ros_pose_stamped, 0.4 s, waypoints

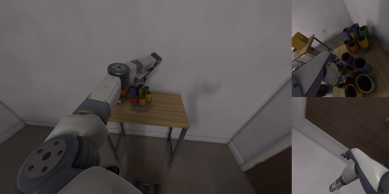R 536 -244 412, 88 47 10, 46 -89 5, 96, tips 15 -12 123, 21 106 124, 4 106 125, -13 107 122, -28 104 102. L 599 528 201, 0 1 -100, 77 -64 0, 30, tips 15 -24 124, 24 -69 125, 6 -69 125, -10 -40 66, -21 -39 59. Head 41 37. Camera 116 56 587, 61 52 -60, 65 -76 0
right_pose: {position: {x: 0.5362, y: -0.2443, z: 0.4119}, orientation: {x: -0.645, y: -0.177, z: -0.725, w: 0.162}}
right_gripper: {position: 0.0960}
right_thumb: {thumb_x: 0.0149, thumb_y: -0.0120, thumb_z: 0.1231}
right_index: {index_x: 0.0211, index_y: 0.1056, index_z: 0.1242}
right_middle: {middle_x: 0.0039, middle_y: 0.1063, middle_z: 0.1253}
right_ring: {ring_x: -0.0126, ring_y: 0.1067, ring_z: 0.1216}
right_little: {little_x: -0.0281, little_y: 0.1044, little_z: 0.1022}
left_pose: {position: {x: 0.5990, y: 0.5279, z: 0.2009}, orientation: {x: -0.906, y: -0.424, z: -0.003, w: 0.004}}
left_gripper: {position: 0.0296}
left_thumb: {thumb_x: 0.0153, thumb_y: -0.0244, thumb_z: 0.1244}
left_index: {index_x: 0.0238, index_y: -0.0689, index_z: 0.1253}
left_middle: {middle_x: 0.0064, middle_y: -0.0691, middle_z: 0.1254}
left_ring: {ring_x: -0.0095, ring_y: -0.0402, ring_z: 0.0660}
left_little: {little_x: -0.0214, little_y: -0.0390, little_z: 0.0592}
head: {pan: 0.708, tilt: 0.645}

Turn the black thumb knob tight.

right_pose: {position: {x: 0.5360, y: -0.2443, z: 0.4121}, orientation: {x: -0.645, y: -0.177, z: -0.726, w: 0.161}}
left_pose: {position: {x: 0.5988, y: 0.5293, z: 0.2012}, orientation: {x: -0.948, y: -0.317, z: -0.001, w: 0.003}}
left_gripper: {position: 0.0116}
left_thumb: {thumb_x: 0.0158, thumb_y: -0.0359, thumb_z: 0.1217}
left_index: {index_x: 0.0229, index_y: -0.0634, index_z: 0.1241}
left_middle: {middle_x: 0.0064, middle_y: -0.0630, middle_z: 0.1231}
left_ring: {ring_x: -0.0095, ring_y: -0.0402, ring_z: 0.0640}
left_little: {little_x: -0.0208, little_y: -0.0390, little_z: 0.0582}
